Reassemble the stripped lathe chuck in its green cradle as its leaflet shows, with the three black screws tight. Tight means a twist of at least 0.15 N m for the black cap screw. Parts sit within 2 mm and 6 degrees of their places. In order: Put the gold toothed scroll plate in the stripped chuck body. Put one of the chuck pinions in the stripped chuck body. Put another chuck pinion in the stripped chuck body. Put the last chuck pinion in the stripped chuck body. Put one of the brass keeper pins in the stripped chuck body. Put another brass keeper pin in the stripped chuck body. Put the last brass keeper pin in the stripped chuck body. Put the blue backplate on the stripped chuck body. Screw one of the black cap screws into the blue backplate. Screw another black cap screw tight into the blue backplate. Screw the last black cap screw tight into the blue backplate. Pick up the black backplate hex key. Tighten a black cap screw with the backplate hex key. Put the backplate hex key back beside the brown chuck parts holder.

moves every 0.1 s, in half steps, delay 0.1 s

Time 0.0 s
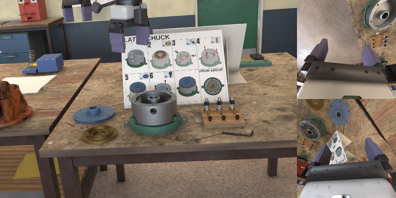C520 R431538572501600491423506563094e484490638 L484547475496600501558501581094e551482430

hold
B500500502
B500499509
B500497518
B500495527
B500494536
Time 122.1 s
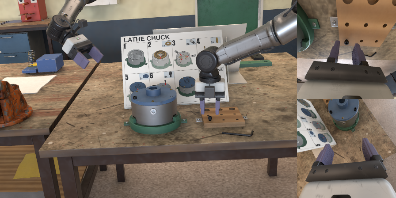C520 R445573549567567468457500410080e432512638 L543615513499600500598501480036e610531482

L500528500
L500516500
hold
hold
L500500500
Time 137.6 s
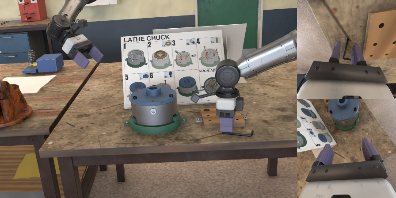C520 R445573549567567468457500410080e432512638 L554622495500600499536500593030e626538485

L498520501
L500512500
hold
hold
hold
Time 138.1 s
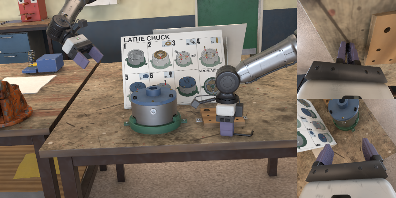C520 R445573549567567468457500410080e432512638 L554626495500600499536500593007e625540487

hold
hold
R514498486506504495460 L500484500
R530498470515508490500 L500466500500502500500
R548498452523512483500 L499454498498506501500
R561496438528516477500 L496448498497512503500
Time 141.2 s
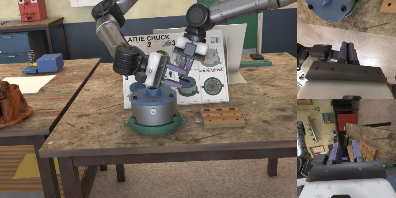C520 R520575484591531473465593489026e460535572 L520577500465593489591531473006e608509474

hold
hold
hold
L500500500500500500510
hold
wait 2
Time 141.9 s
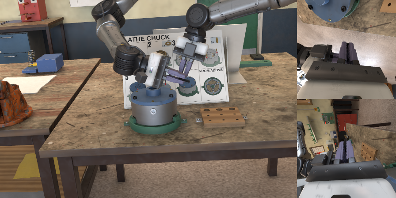C520 R521575484591531473465593489005e460535572 L520577500465593489591532473006e608509474

hold
hold
L504492502504496502514
L512478508510488505500e517492496
L517476514519474510500e533500496
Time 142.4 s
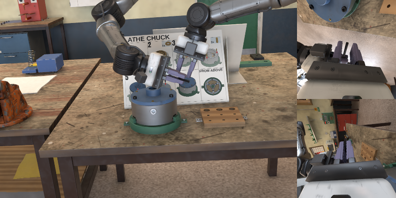C520 R520575484591531473465593489005e459535572 L521576501464593490591533476029e609509474

L518484519529462515500
R498502510499496508500 L518496521535454517500
R495508525499490524500e475464498 L515500521537452519500
R491512539498482541500 L514502520540452519500
R487516550495474556500 L514502520541452518500
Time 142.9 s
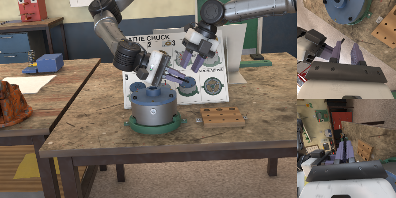C520 R520576488588542478454588486005e457532572 L525573506452588501585546524030e621516475

R485518557494470565500 L515502518541454515500
R482518560496470566500 L514502520543456514500
R479518559497470568500 L514502520546456514500
R481516558497470568500 L515500521547458513500
R481516555497470565500 L517500520546460511500
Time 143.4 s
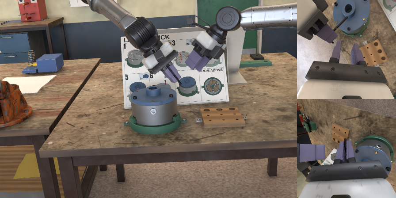C520 R515581504551586494418546465005e449508567 L529573511438577512557535575030e635528481

R480516554498472562500 L515502518547460510500e544532528
R482518550498476554500 L513502518545464509500e539530527
R485520538499482540500 L511500517539470509500e533528527
R490524529502488527500e512508487 L509500511526480507500
R494528521503492516500e504532499
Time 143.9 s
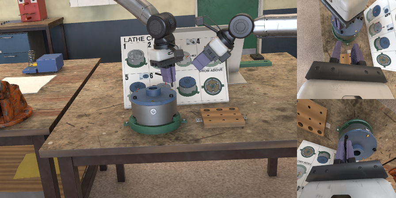C520 R510586516506600499416504446005e455491558 L533573516427565518526502597030e646537488

R498522513502494509500 L500500500501498502500
R498510504
hold
hold
hold
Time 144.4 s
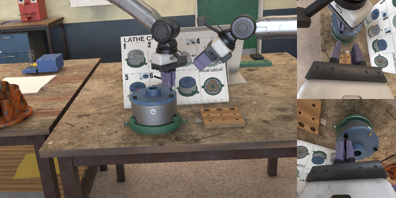C520 R510590519500600500418500443005e456496557 L534573516425564518524500597030e648538490

R502498499500518500500
R503500500499532498500
R501506502489522493500
R500512500477508488500
R498516501471502485500 L498500501
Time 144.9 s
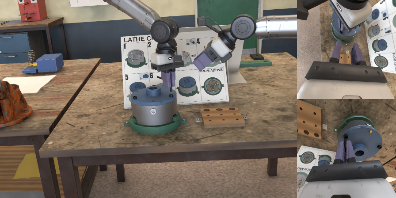C520 R510590519503600494410500456005e454497559 L534573516426564518524500597030e648538490

R500514503473500486500
R500512503484500493500
R500508500
R500504503
R497500505
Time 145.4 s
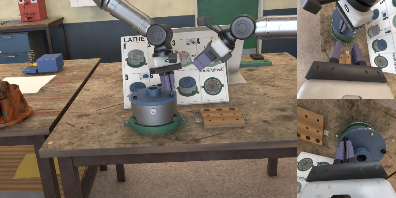C520 R510594519510597479410500457005e449503567 L533573516426564518524500597030e647538490

R497500505512500505500e510480481
R500498500523500512500
R502498499529500515500
R502500499527500514500
R500502497518500509500
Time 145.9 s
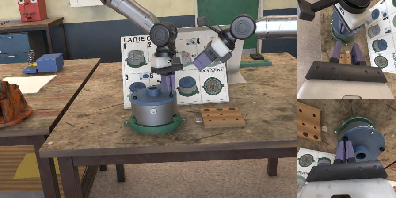C520 R510593519502600495410500456005e453499560 L533573516426564518524500597030e647539490

R500504500505502503500
R501502502500514500500
R503502500500526500500
R503502500500532500500
R503502500500534500500e502502499
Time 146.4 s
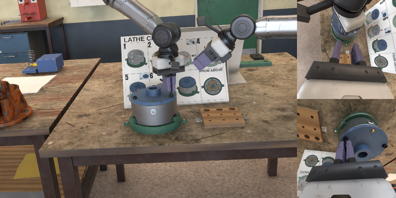C520 R511594519500600500405500468005e456499557 L533573516426564518524500597030e647539490

R503502500500534500500
R503502500500536500500
R503502500500536500500
R503502500500534500500
R503502500500524500500
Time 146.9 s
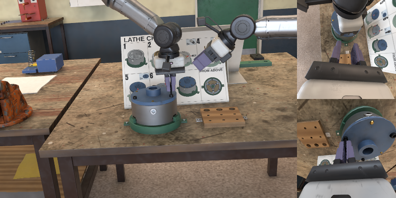C520 R512594519500600500400500497005e456501558 L533573516426564518524500597030e647539490

R500502500
hold
hold
R497500500500492500500
R497498500498480501500
R496488501498482501500
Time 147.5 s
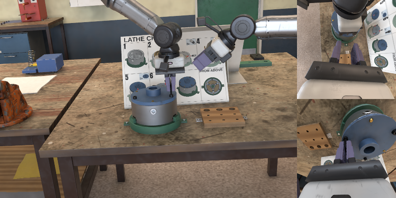C520 R512594519501600500400501501005e456502558 L533573516426564518524500597030e647539490

R495476507500492500500
R487476522500492500500
R478482539500484500500
R466480562500476500500
R456478579503470500500e446488566
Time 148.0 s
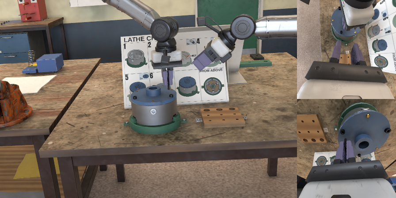C520 R509589524500600499401500487005e452497562 L533573516426564518524500597030e647539490

R457480576503470500500e447490571
R465488567500474500500e454500570
R473500549500480500500e467516560
R480514535500488500500
R487522524500494500500
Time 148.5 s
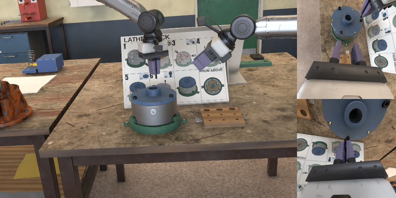C520 R498585543500600500407500463005e439496580 L533573516426564518524500597030e648539490

R492524515
R495516507500498500500
hold
hold
hold
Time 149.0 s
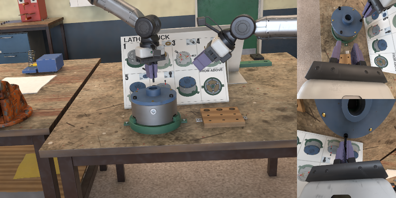C520 R496590546500600500409500459005e438499583 L533573516426564518524500597030e647539490

R503506500500510487500
R503512500497518474500
R498514501494514468500
R496514501495506470500
R497510500497502481500
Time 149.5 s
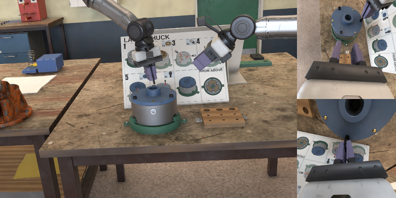C520 R496592547519598496407516468005e435502590 L533573516426564518524500597030e647539490

R499508498498500494500
R496504501
R493502504500500503500
R496502501503500513500
R500500500506500526500e513494460
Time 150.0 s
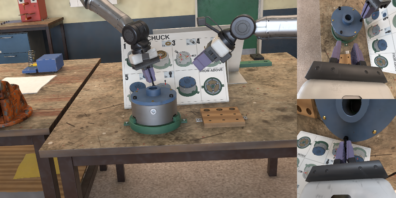C520 R496593547522597495407520468005e434503594 L534573516426564518524500597030e647539490

R503500500507500530500
R503500500506500529500
R503502500503500519500
R503504500501502507500
R503502500500514500500
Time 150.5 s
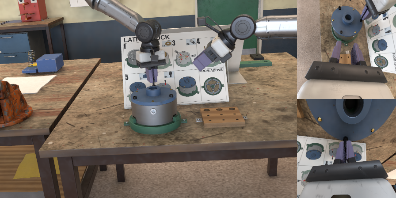C520 R496594546500600500405500468005e438503584 L533573516426564518524500597030e647539490

R503500500502526499500
R504500502500532500500e500506503
R504500502500534500500
R503500500500534500500
R503500500500534500500
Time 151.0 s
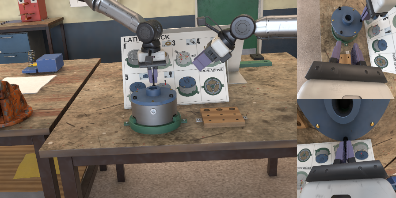C520 R497594547500600500400500493005e438505584 L533573516426564518524500597030e647539490

R503500500500536500500
R503500500500534500500
R503500500500522500500
hold
R500500500
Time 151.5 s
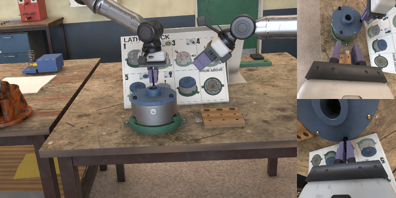C520 R498594547500600500401500516005e438508586 L533573516426564518524500597030e647539490

hold
R500500500498502501500
R498500501498492501500
R497496500498480501500
R497486500500484500500
R496476495e498476494
R488478479500502500500
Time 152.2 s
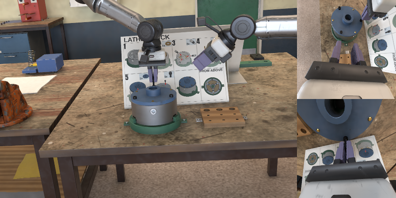C520 R498593547500600500400500507005e438507586 L533573516426564518524500597030e647539490

R476482460500506500500
R463480440500510500500
R454476426500514500500
R455478425500514500500
R460484434498512501500e509482477
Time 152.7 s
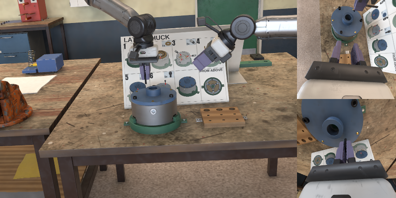C520 R490587534500600500401500514005e438501584 L533573516426564518524500597030e647539490

R472498451498508501500e509490479
R479512466500504500500
R486524478500502500500
R491526486500502500500
R496516493
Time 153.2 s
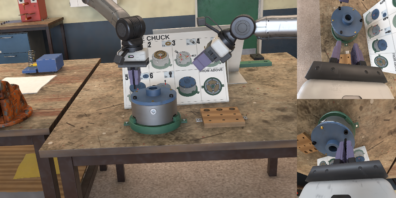C520 R482587522500600500402500521005e440501579 L533573516426564518524500597030e647539490

hold
hold
hold
R500506500489506491500
R501512502480512480500
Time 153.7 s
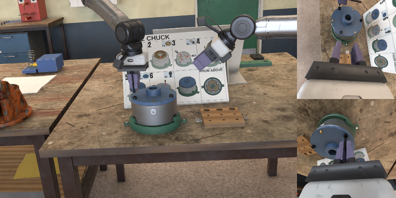C520 R482590520501600499402501521005e441502578 L533573516426564518524500597030e647539490

R500514506478510477500
R497514503479504478500
R499512498487500488500
R500508500496500495500
R498504501
